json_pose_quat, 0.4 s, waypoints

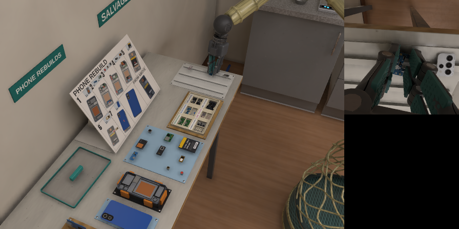R 789 -247 878, 8 14 -99, -90 44 -1, 18. Base. Camera 719 1119 1904, 14 -70 -70, -98 -20 0
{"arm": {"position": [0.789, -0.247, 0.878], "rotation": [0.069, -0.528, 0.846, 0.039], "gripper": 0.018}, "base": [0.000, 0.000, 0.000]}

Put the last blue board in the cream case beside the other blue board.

{"arm": {"position": [0.790, -0.235, 0.893], "gripper": 0.014}}
